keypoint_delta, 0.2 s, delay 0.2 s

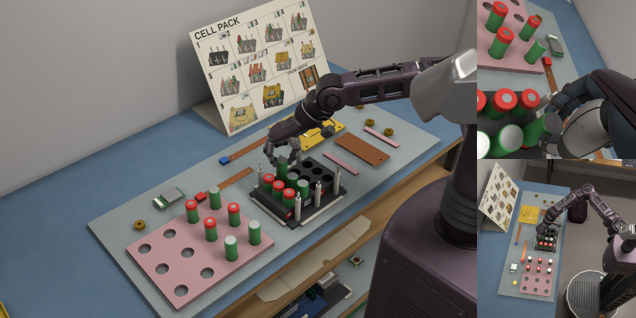R 68 740 863, -1 100 -2, -100 -1 9, 19, tips 12 24 104, 21 56 106, 5 55 105, -8 34 48, -18 34 43. Base. Camera 1708, -3 65 76, 100 4 0

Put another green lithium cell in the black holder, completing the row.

R500511500486500502516500499t501515495i499491497m500494498r500500500l500500500 B500500500
